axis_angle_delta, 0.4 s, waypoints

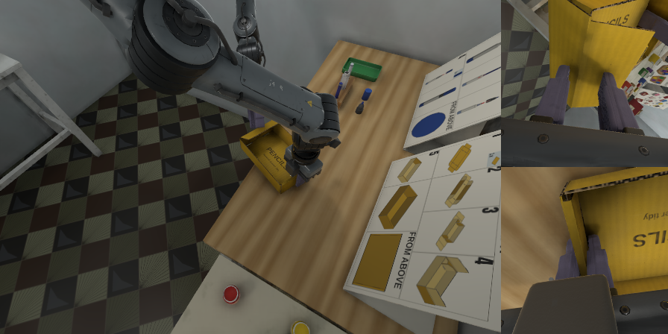R 453 -83 818, 0 0 -100, -91 42 0, 11. L 261 10 868, 46 -59 -66, 64 -30 71, 34. Base. Camera 530 -448 1445, -30 45 -84, 86 50 -4

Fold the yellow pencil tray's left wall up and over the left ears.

right position: -0.2 -0.1 -0.2; rotation: -0.07 0.27 -0.96 0.2; gripper: 0.9
left position: -0.1 -0.2 -0.7; rotation: -0.67 0.38 -0.64 2.3; gripper: 3.4
base: 0.0 0.0 0.0
